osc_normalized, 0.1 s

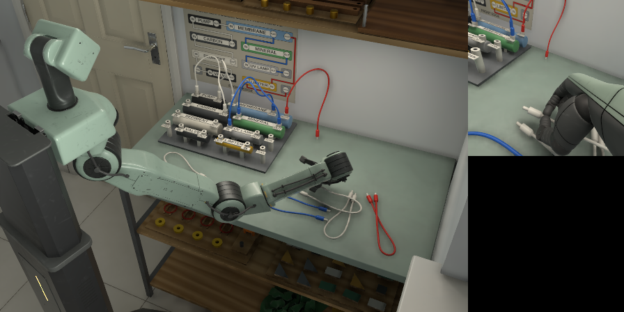R 678 -281 32, -14 31 -94, 96 27 -5, 0, tips 24 44 129, 25 61 130, 8 54 76, -13 52 67. Base. Camera -414 -946 1249, 55 52 -65, 66 -75 -4

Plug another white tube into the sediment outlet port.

[0.004, 0.003, 0.061, -0.018, -0.005, 0.000, 1.00, 0.000, 0.000, 0.000, 0.000, 0.000, 0.000, 0.000, 0.000, 0.000, 0.000, 0.000, 0.000, 0.000, 0.000, 0.000]
